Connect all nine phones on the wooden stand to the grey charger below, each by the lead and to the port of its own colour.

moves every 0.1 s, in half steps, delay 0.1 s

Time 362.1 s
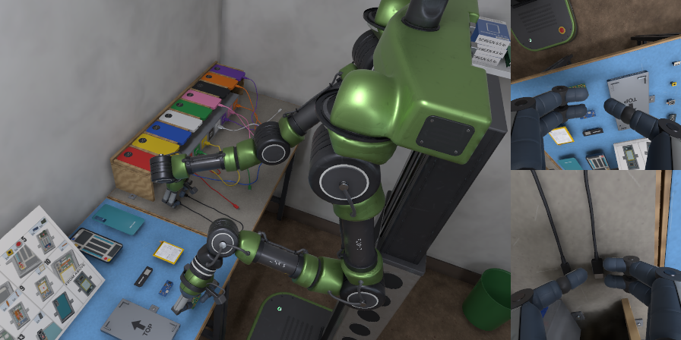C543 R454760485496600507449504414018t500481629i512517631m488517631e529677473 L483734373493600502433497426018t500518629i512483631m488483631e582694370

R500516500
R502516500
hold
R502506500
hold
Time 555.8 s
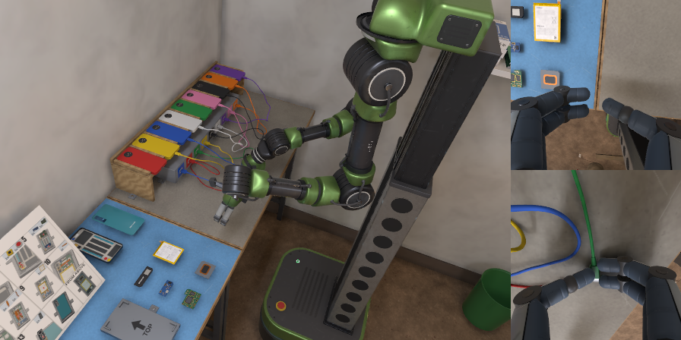C543 R519763510496600493600504501003t500490629i512510631m488510631e618690545 L498732446476597499538510592014t500516629i512485631m488485631e589690444

hold
Rt500506496i500494497m500494497
R504492502500502500500
R506474508500506500500
R507448518500516500500t500508495i500493496m500493496
R513424531500530500500
R514412541500540498500
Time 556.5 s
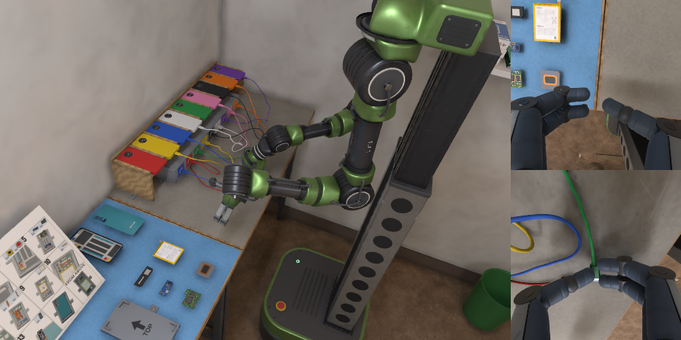C543 R520754513495600493599504490003t500490629i512510631m488510631e620690545 L498732446476597499538510592014t500516629i512485631m488485631e589690444

R516410549500546498500t500509494i500492496m500492496
R512414551500550500500
R510422552500550500500t500510493i500491495m500491495
R506428552500550500500
R502436550500550498500t500511493
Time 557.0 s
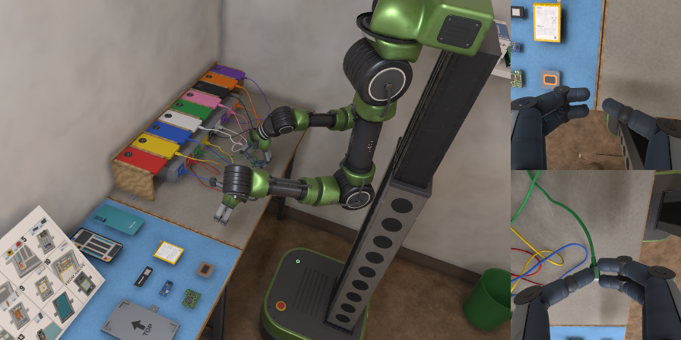C543 R522739522494600494592503460003t500490629i512510631m488510631e623690546 L498732446476597499538510592014t500516629i512485631m488485631e589690444

R498440550500550498500
R496444550502550500500t500512492i500490494m500490494
R494446550502550500500
R492450550502550500500t500513491i500489494m500489494
R490452552500552500500
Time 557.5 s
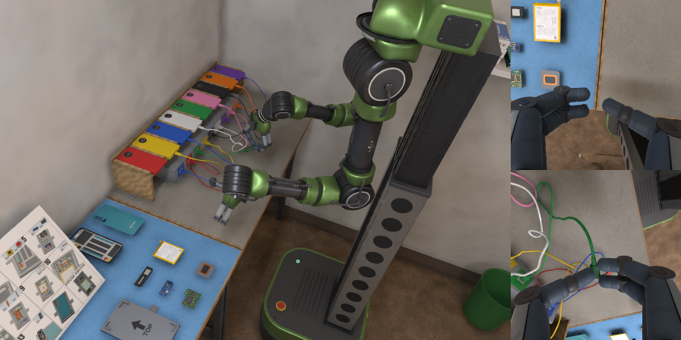C543 R521728533492600497572503430003t500490629i512510631m488510631e619690545 L498732446476597499538510592014t500516629i512485631m488485631e589690444

R486454552500550500500t500514490i500488493m500488493
R484454551500550500500
R480456551502550498500t500515489i500487492
R478456553502550498500
R474458553502550500500t500516488m500487492
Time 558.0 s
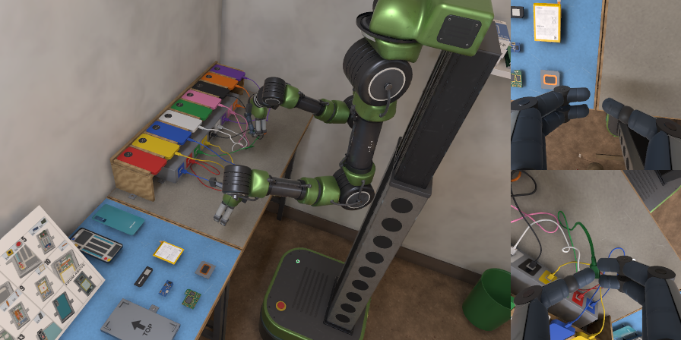C543 R517719543492600500542503409003t500490629i512510631m488510631e610690543 L498732446476597499538510592014t500516629i512485631m488485631e589690444

R470458555500550500500
R464460557500550502500t500517487i500486491m500486491
R458460558502550502500
R454460562502550504500
R446458564504550506500t500518486i500485491m500485491
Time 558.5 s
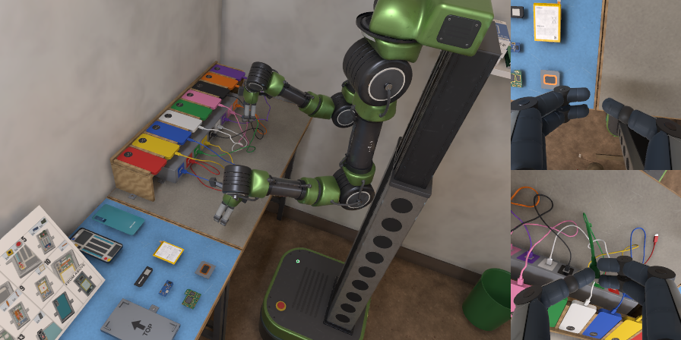C543 R509711555491600503508503400003t500490629i512510631m488510631e595688543 L498732446476597499538510592014t500516629i512485631m488485631e589690444

R435458570504550508500
R421466573504548508500t500519485i500484490m500484490
R407480576502546506500
R413516567500538502500
R434566548498528498500
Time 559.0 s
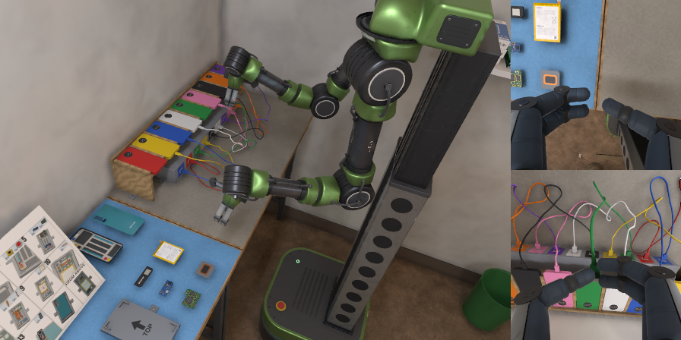C543 R492706570489599507474504403003t500490629i512510631m488510631e575680546 L498732446476597499538510592014t500516629i512485631m488485631e589690444

R457604528498518496500
R471620517
R475608513
R474586511
R478558509
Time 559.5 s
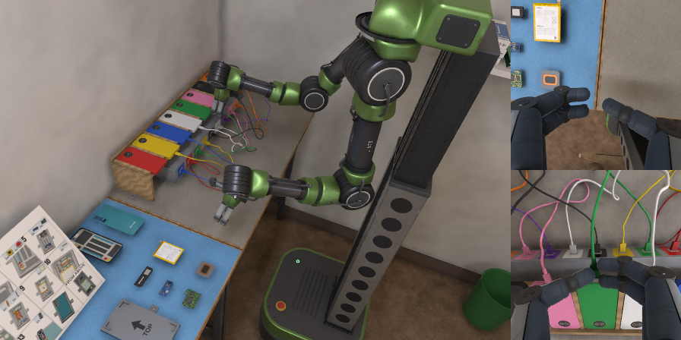C543 R484727575492599507467504406003t500490629i512510631m488510631e569677548 L498732446476597499538510592014t500516629i512485631m488485631e589690444

R486532505
hold
hold
hold
hold
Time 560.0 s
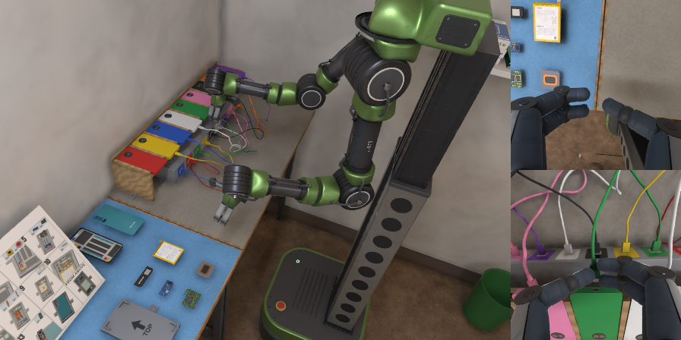C543 R482731575492599507467504406003t500490629i512510631m488510631e567676548 L498732446476597499538510592014t500516629i512485631m488485631e589690444

hold
R492500506498504496500
R482498509496508494500
R480498511t500520484i500483489m500483489
R484496509
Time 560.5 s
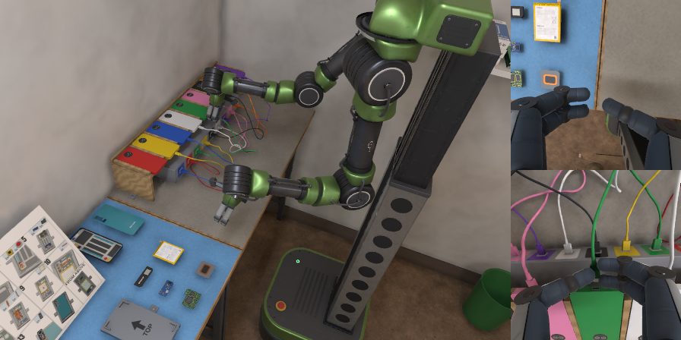C543 R480731576494600506464504407003t500490629i512510631m488510631e563673549 L498732446476597499538510592014t500516629i512485631m488485631e589690444

R488498508
R492496506500498500500
R494498508500486500500
R494496508500478500500
R494496506500490500500
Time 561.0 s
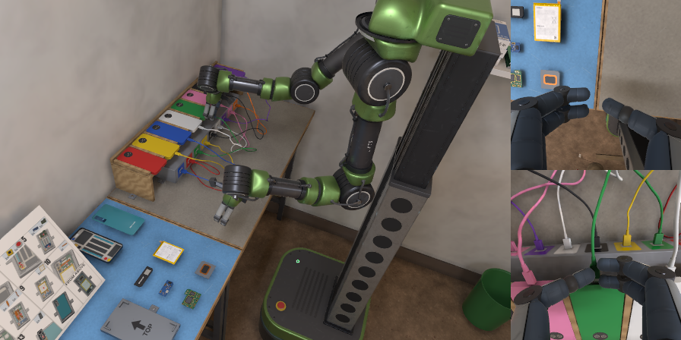C543 R478731577495600506469504405003t500490629i512510631m488510631e561671550 L498732446476597499538510592014t500516629i512485631m488485631e589690444

R494496504500508500500
R494496504500502502500
R496498506502488504500
R498500506505482514500
R498502504507488524500
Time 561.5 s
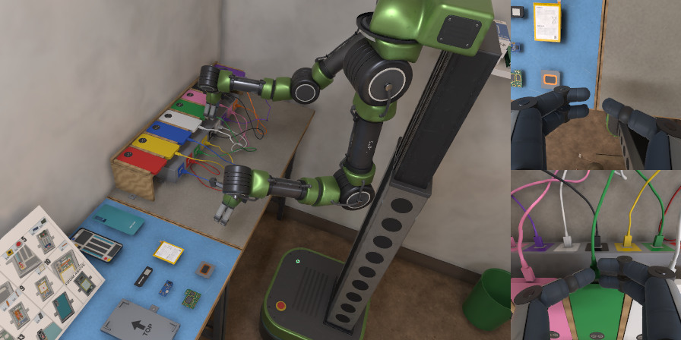C543 R478731578493600506473504404003t500490629i512510631m488510631e563672550 L498732446476597499538510592014t500516629i512485631m488485631e589690444

R498500504507494524500
R496500502503498516500
R496498502
hold
hold
